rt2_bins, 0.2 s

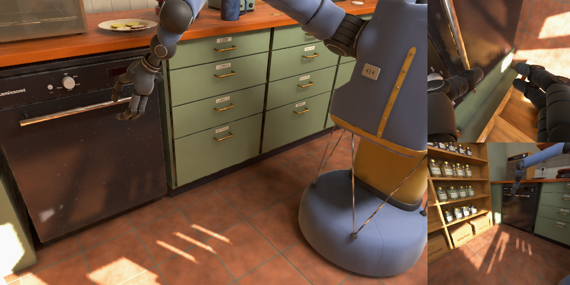R 926 -435 733, 44 -45 -78, -2 86 -51, 52, tips 0 -39 176, 15 37 178, -15 36 178. Camera 1193 523 1171, -47 -71 -52, -83 55 1

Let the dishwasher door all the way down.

0 142 94 123 115 125 128 167 128 128 128 128 128 128 128 128 128
